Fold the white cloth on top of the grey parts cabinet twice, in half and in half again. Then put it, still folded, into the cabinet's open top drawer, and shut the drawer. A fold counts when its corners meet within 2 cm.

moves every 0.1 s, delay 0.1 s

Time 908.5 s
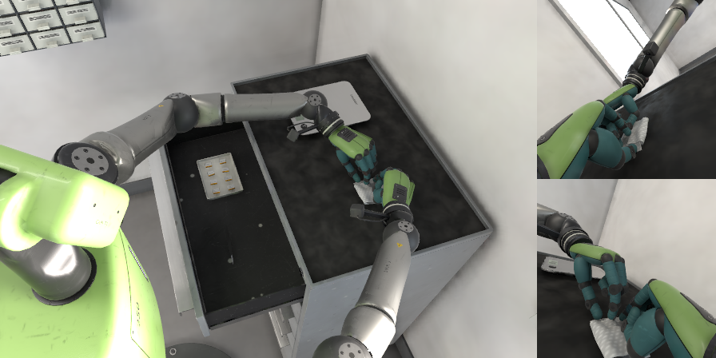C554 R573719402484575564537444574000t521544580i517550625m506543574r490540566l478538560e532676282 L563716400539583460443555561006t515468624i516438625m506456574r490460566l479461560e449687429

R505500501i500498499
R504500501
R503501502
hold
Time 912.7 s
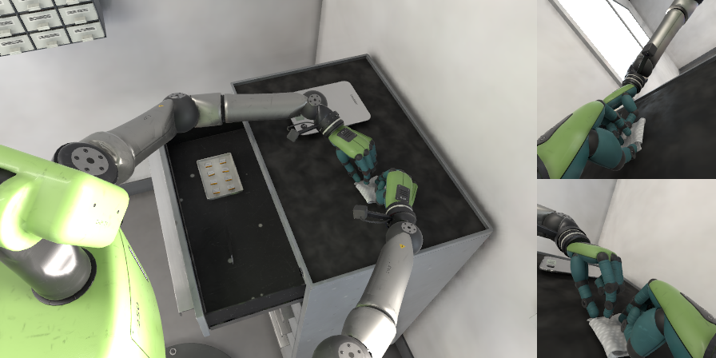C554 R574719401484575564537444574000t521544580i518547624m506543574r490540566l478538560e532676282 L563716400539583461443555561006t515469624i516438625m506456574r490460566l479461560e449687429

Ri500498500
Ri500497499
Ri500500499
L500503500
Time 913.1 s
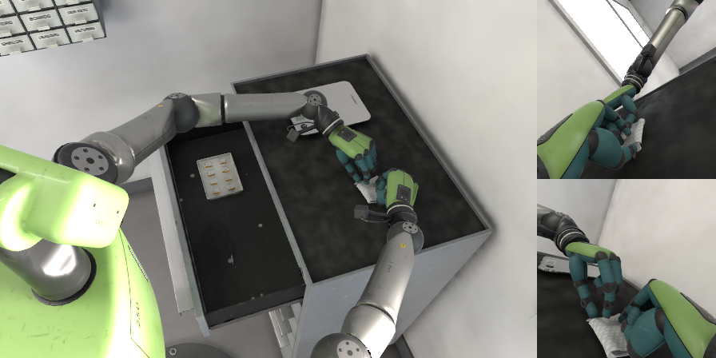C554 R575719401484575565537444574000t521544580i518545623m506543574r490540566l478538560e532676283 L563716400539583461443555561006t515468624i516438625m506456574r490460566l479461560e449687429

Ri500498499 L500500500501497500500
Ri501496499 L499496500501494500500
Ri501494498 L500492496501489501500
Ri501494498 L502490492501485502500t500503500
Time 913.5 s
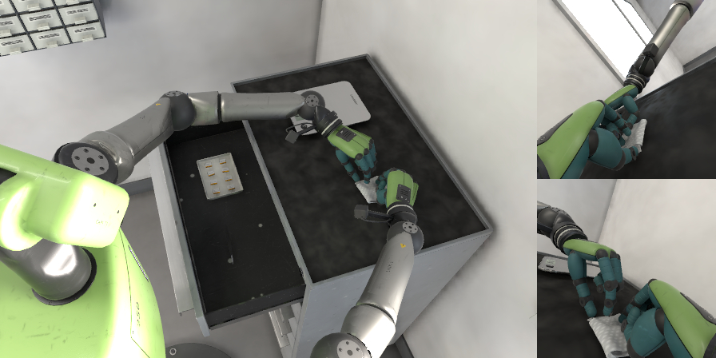C554 R575719401484575565537444574000t521544580i518545623m506543574r490540566l478538560e532676283 L563715400541584464439555557012t515474626i516438625m506456574r490460566l479461560e447687430

Ri501494497 L503493489502483502500t500495499
Ri501496498 L503499488502483503500t500493499
L502505491501488502500t500494499e497484507
Ri500496498 L501508496500494500500e499492503
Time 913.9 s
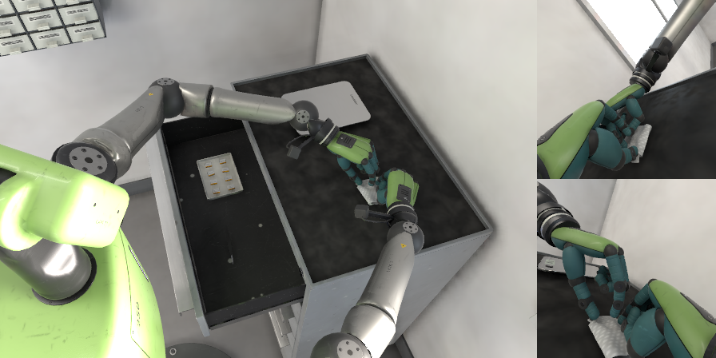C554 R575718401484575565537444574000t521544580i519542622m506543574r490540566l478538560e532676283 L564713396545586477425550542008t515471625i516438625m506456574r490460566l479461560e442680434

R500502500 L501509500500497500500
L501507501
Ri501496498 L501505500
Ri501495498 L501505500
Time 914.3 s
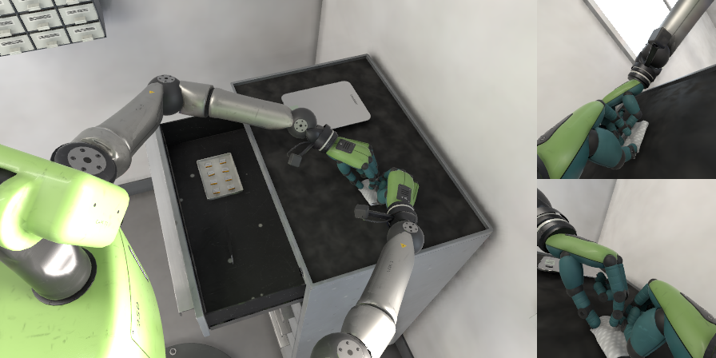C554 R575718401484575565537444574000t521544580i518542622m506543574r490540566l478538560e532676283 L565716396546586479423550539005t515467624i516438625m506456574r490460566l479461560e442679434

hold
Lt500504501
Ri500497498 L500503500t500505501
Lt500506501
Ri500498499
Lt500507502
R500502500 Lt500508502
R500498500
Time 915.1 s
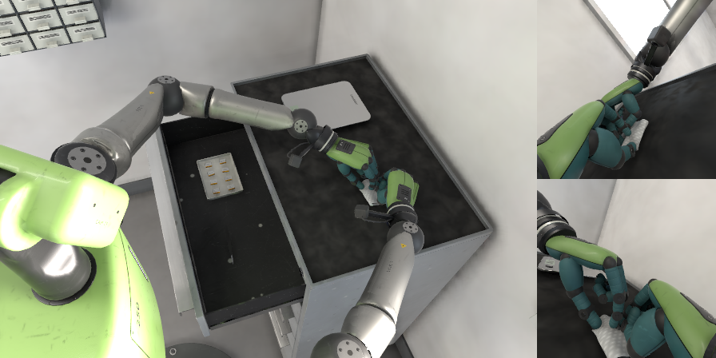C554 R575718401484575565537444574000t521544580i519540621m506543574r490540566l478538560e532676283 L565717396546586479423551539003t515465624i516438625m506456574r490460566l479461560e442679434

R502494500i500499499 Lt500509502
R508487497i500499500
R515483494i499504502 L500503500t500509502
R521485491i499505503 L500499500500501500500t500510502
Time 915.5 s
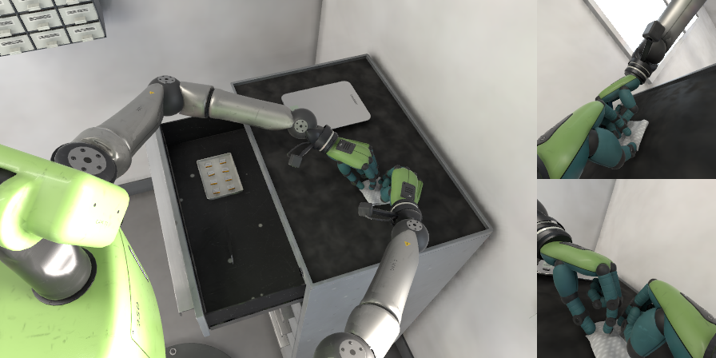C554 R577714400484575564537444574000t521544580i518541622m506543574r490540566l478538560e533673282 L565716396546586479423551539004t515466624i516438625m506456574r490460566l479461560e442679434

R520490491i499505502 L500495501500503500500
R512496494i500502501 L498491505500508501500t500508501
R504499498i500503501 L496487509501514502500
L497486515502517503500t500498499
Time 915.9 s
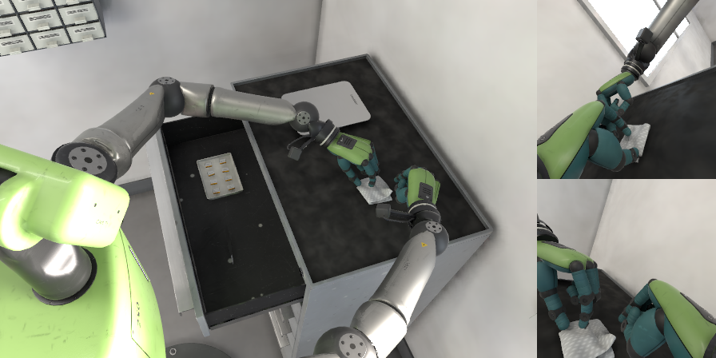C554 R584711397484575564537444574000t521544580i518547624m506543574r490540566l478538560e533671284 L564713397543587475426550545013t515475626i516438625m506456574r490460566l479461560e442680434

L500488520503517503500t500494499
L504492521503517503500t500494499
L505496518502516503500
L503498510501510502500t500498500
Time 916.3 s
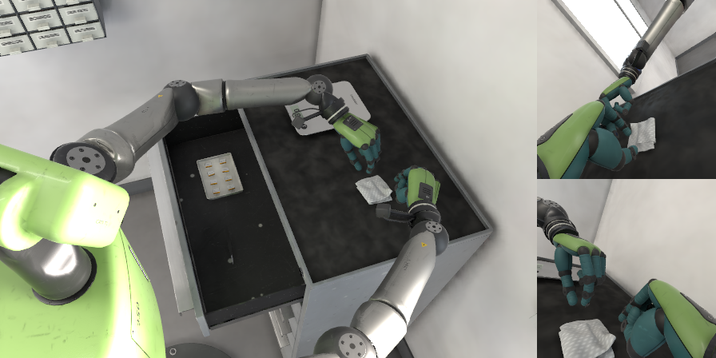C554 R584711397484575564537444574000t521544580i518548625m506543574r490540566l478538560e533671284 L564709405532589469439545565008t515470625i516438625m506456574r490460566l479461560e451680431

hold
R500499500 L499501501501500501500t500499500
L500501500
R501499497 L500500499500499500500t500503500i499496501
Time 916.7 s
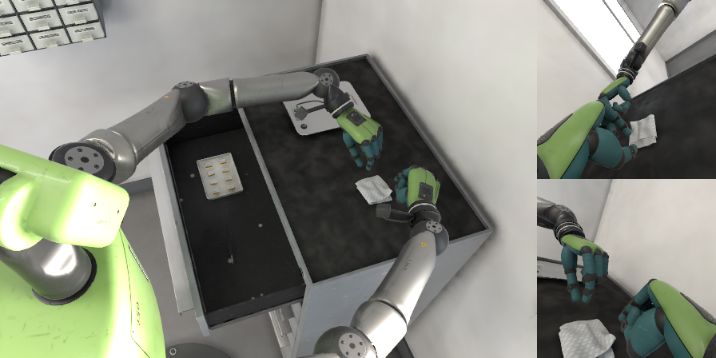C554 R584711397484575564537444574000t521544580i518548625m506543574r490540566l478538560e533671284 L564709407529590468442543569006t515469625i516438625m506456574r490460566l479461560e456679429

R503496483 L500499497500492502500t500509500i499490501
R507492466 L500499494501485504500t500510500i499489500
R509489456 L499499492501483504500e481490511
R508489454 L499500492501482504500
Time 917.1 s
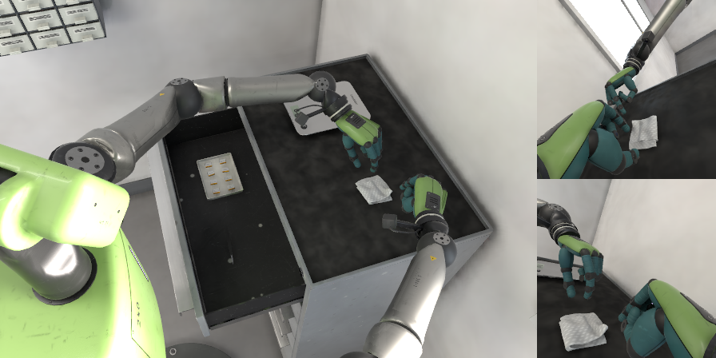C554 R586708387484575564537444574000t521544580i518548625m506543574r490540566l478538560e537669274 L564709405530592473431540560020t515477625i515429626m506456574r490460566l479461560e452678431

R508489455 L500500493501482504500i500499500
R507489458 L500500493501482504500
R506491464 L500500493500482504500
R504493472 L499499493500482504500
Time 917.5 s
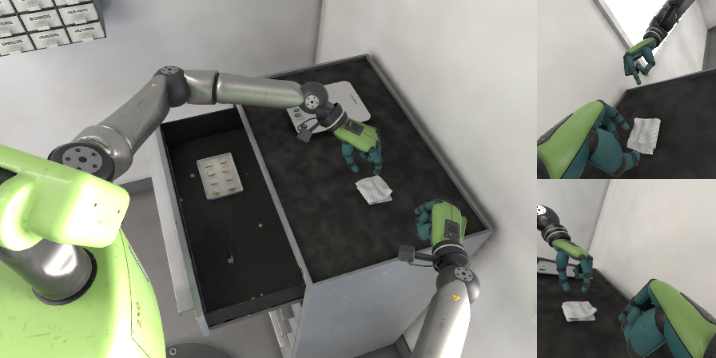C554 R590703368485575565537444574000t521544580i518548625m506543574r490540566l478538560e542664253 L564709403530594483415534539022t515479625i515427625m506457574r490460566l479461560e446672435

R502497483 L500500493501482504500
L500500493501482504500
L500500493500482504500
R500500501 L500499493500482504500
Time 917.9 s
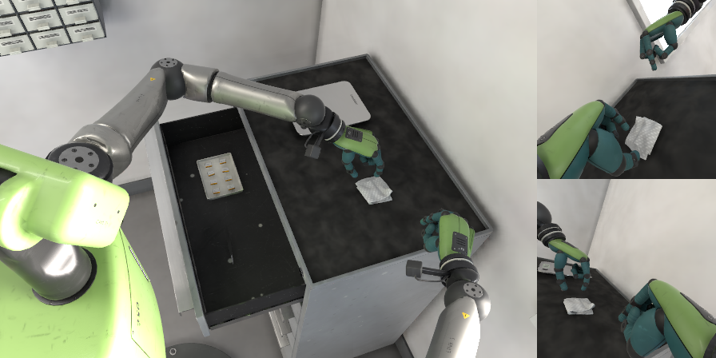C554 R590702362484575564537444574000t521544580i518548625m506543574r490540566l478538560e543663246 L564710400528596491405529515023t515479625i515427625m506457574r490460566l479461560e446668436

L500500493501482504500
L501500493501481504500
L502500493501481504500
L501500494501482504500e518500493
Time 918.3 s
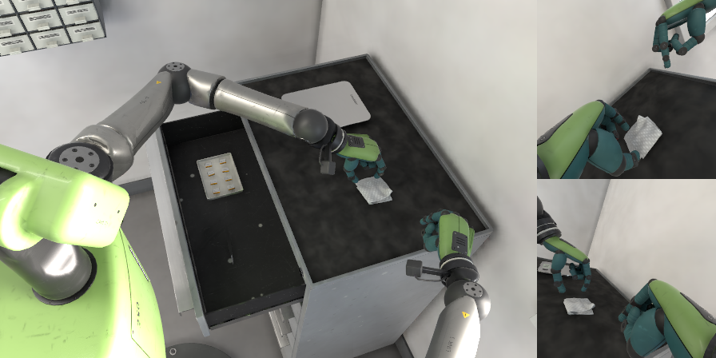C554 R590702362484575564537444574000t521544580i518548625m506543574r490540566l478538560e543663246 L564710398523597499403523488023t515479625i515427625m506457574r490460566l479461560e450669434

L501501495501483504500
L501501495501482505500
L502501495501482505500
L502501496501483505500
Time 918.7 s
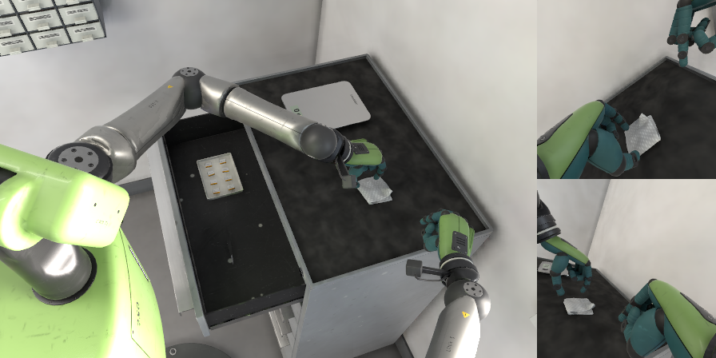C554 R590702362484575564537444574000t521544580i518548625m506543574r490540566l478538560e543663246 L564710396516599506409517462023t515479625i515427625m506457574r490460566l479461560e458670431

L503507496499489506500
L504512496497496507500
L502509498498499505500
L501503499499500502500
